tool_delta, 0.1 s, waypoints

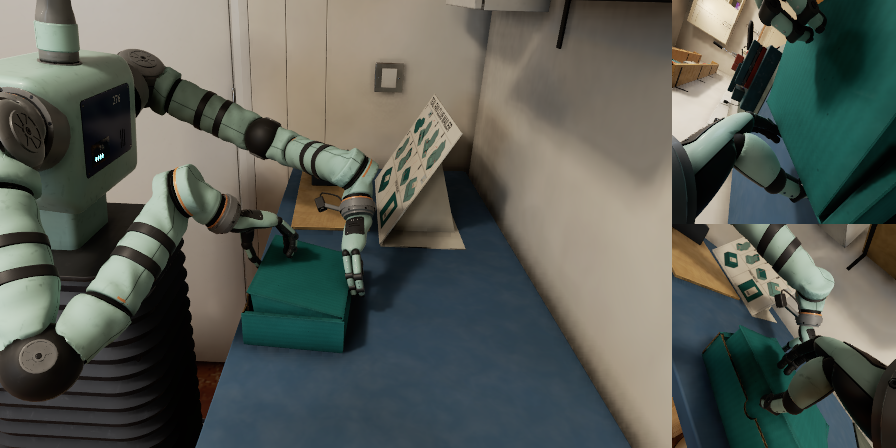R -98 425 777, 26 96 11, 88 -28 38, 40, tips 14 11 105, 18 64 105, 4 64 106. L 52 475 782, 19 97 -12, 14 9 99, 70, tips 13 2 104, 17 -81 105, 3 -81 105. Base. Camera 1382, 1 42 91, 100 -2 0

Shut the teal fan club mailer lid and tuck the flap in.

R499503498500500500485t495513498i500500500m500500500 L502500500500500502499i504500500m500499501 B500501500
